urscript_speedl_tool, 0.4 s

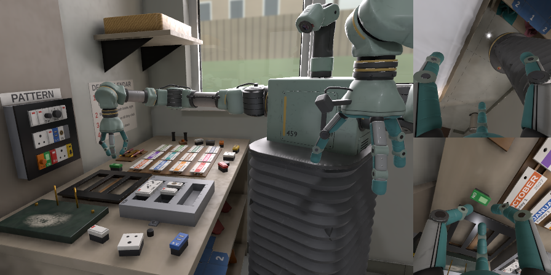R -381 316 1034, 1 100 -1, 95 -1 -30, 39, tips 0 -28 147, 24 14 147, -24 13 147. L 268 170 439, 0 100 0, -71 0 70, 142, tips 0 82 147, 71 -41 147, -71 -41 147. Base. Camera 398, -1 24 97, 100 3 0

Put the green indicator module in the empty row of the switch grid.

speedl(in_tool([0.009, -0.021, 0.040, 0.00, 0.00, 0.00]), a=5) # right
rq_move(184) # right
set_thumb([0.000, 0.000, 0.000]) # right
set_index([0.000, 0.000, 0.000]) # right
set_middle([0.000, 0.000, 0.000]) # right
speedl(in_tool([0.000, 0.000, 0.000, 0.00, 0.00, 0.00]), a=5) # left
rq_move(0) # left
set_thumb([0.000, 0.000, 0.000]) # left
set_index([0.000, 0.000, 0.000]) # left
set_middle([0.000, 0.000, 0.000]) # left
set_base([0.000, 0.000, 0.000])
